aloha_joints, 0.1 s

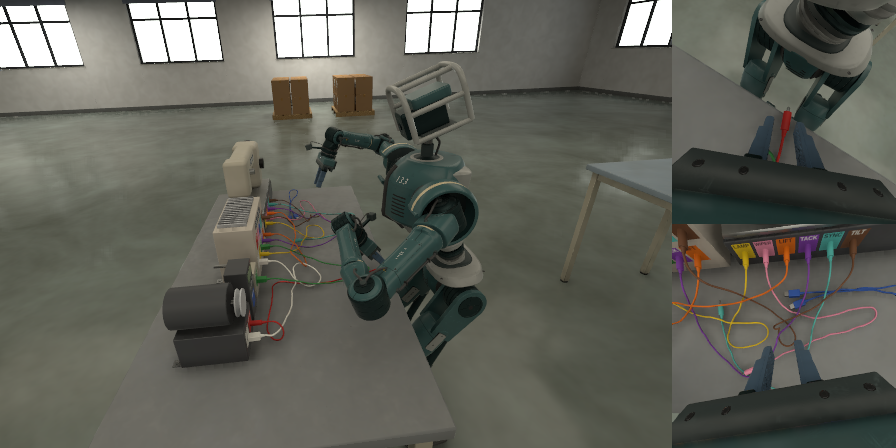R joints 95 96 -73 130 -86 87 26, 356 -371 171, 37 6 -93, 17 -99 0, 29. L joints 65 37 -79 130 -72 84 -68, 186 55 43, -58 -22 -78, -36 93 0, 29. Torso joints 344. Base. Camera 417 1030 672, -8 -89 -45, -99 11 -3
[1.140, 0.643, -1.381, 2.270, -1.257, 1.473, -1.188, 0.26, 1.655, 1.671, -1.277, 2.277, -1.500, 1.514, 0.453, 0.26, 0.344, 0.000, 0.000, 0.000]

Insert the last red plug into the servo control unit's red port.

[1.098, 0.648, -1.418, 2.293, -1.321, 1.445, -1.184, 0.26, 1.655, 1.671, -1.277, 2.277, -1.501, 1.514, 0.453, 0.26, 0.344, 0.000, 0.000, 0.000]
